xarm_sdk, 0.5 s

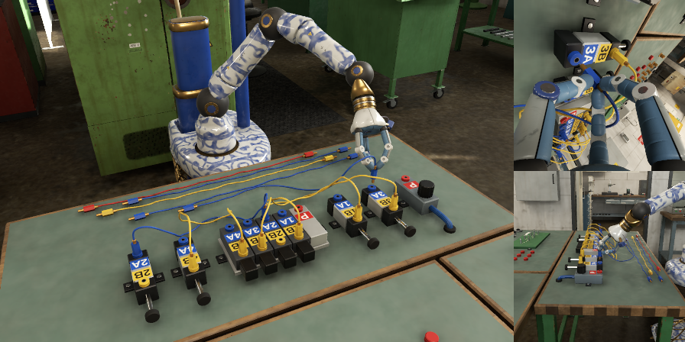R 618 261 117, 66 -19 -73, 70 -21 68, 9, tips 0 -17 147, 9 4 145, -10 4 145. Base. Camera 1383 -368 701, -79 31 -53, 39 92 -3
arm.set_servo_cartesian([618.2, 260.6, 116.8, 137.0, -0.3, 73.8])
arm.set_gripper_position(55)
arm.move_thumb(0.0, -17.0, 146.7)
arm.move_index(9.2, 3.7, 144.7)
arm.move_middle(-10.1, 3.9, 144.9)
base.move(0.0, 0.0, 0.0)

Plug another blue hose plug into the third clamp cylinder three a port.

arm.set_servo_cartesian([616.2, 262.4, 112.5, 136.4, -0.3, 74.4])
arm.set_gripper_position(0)
arm.move_thumb(0.0, -17.3, 147.3)
arm.move_index(0.8, 2.7, 140.9)
arm.move_middle(-2.3, 4.4, 141.7)
base.move(0.0, -0.1, 0.0)
